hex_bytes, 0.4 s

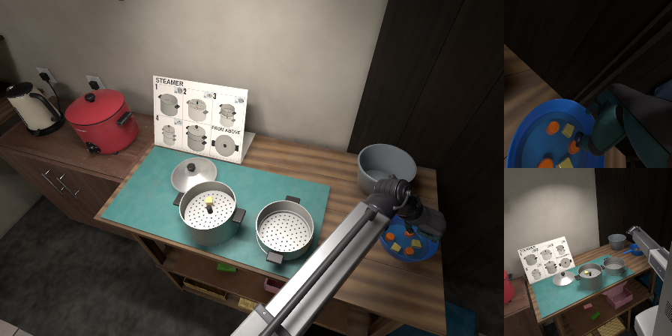R 446 790 390, 12 99 -3, 97 -12 -22, 19, tips 15 21 122, 16 74 123, 6 36 87, -8 31 78, -18 32 71. Base. Camera 889, -5 77 64, 100 7 0

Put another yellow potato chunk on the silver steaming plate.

805833818800800800CB7800800800800800800800800800800800800800800800800800800
